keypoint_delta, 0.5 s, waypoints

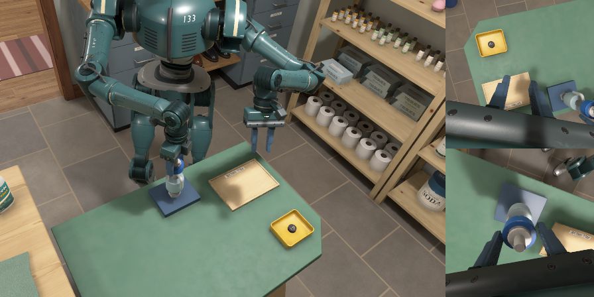R -52 866 746, 0 100 0, 38 0 92, 61. L 200 754 740, 6 93 -37, -99 1 -15, 34. Base. Camera 1038, 8 72 69, 99 -11 0

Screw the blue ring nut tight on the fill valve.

R500500500544500495456500505 B500500500
